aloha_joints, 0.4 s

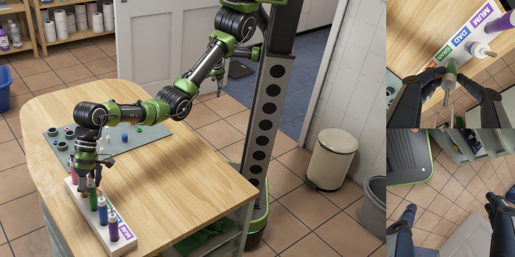R joints 0 -48 138 0 -109 0, 185 -219 760, 36 0 -93, 93 0 36, 126, tips 0 -75 146, 12 74 147, -12 74 147. L joints 54 49 64 -18 -82 -152, 461 791 961, -1 -7 -100, 10 99 -7, 18, tips 0 18 145, 12 -17 147, -12 -17 146. Torso joints 566. Base. Camera 103 1579 1806, 6 -80 -59, -99 -12 6
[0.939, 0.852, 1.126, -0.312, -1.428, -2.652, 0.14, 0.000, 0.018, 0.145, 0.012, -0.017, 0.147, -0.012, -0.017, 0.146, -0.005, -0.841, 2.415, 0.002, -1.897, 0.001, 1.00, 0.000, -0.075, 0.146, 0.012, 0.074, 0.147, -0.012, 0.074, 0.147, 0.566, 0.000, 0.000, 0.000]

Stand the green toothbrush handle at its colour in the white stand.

[0.938, 0.841, 1.113, -0.314, -1.406, -2.643, 0.02, 0.000, 0.003, 0.139, 0.012, -0.001, 0.141, -0.012, -0.003, 0.142, -0.004, -0.842, 2.415, 0.002, -1.897, 0.001, 1.00, 0.000, -0.075, 0.146, 0.012, 0.074, 0.147, -0.012, 0.074, 0.147, 0.566, 0.000, 0.000, 0.000]
